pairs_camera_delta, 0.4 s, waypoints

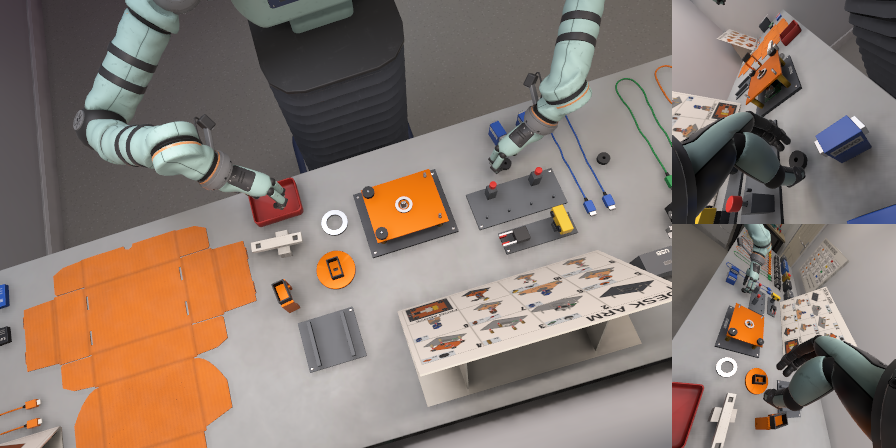R -125 -48 984, 14 32 94, 95 23 -22, 30, tips 13 18 105, 18 61 105, 4 60 105. L 362 -139 1165, 15 33 93, 80 -59 8, 34, tips 13 -16 104, 18 -63 105, 4 -63 105. Base. Camera 1124, -15 -33 -93

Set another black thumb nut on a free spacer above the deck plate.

R: position x=+0 y=+0 z=+0 grip=+1 thumb thumb_x=+1 thumb_y=-1 thumb_z=+0 index index_x=+0 index_y=+0 index_z=+0 middle middle_x=+0 middle_y=+0 middle_z=+0 | L: position x=+2 y=+5 z=+15 rotation rx=-0.1 ry=+0.3 rz=-0.2 grip=-12 thumb thumb_x=+0 thumb_y=-7 thumb_z=+0 index index_x=+0 index_y=+6 index_z=+0 middle middle_x=+0 middle_y=+6 middle_z=+0
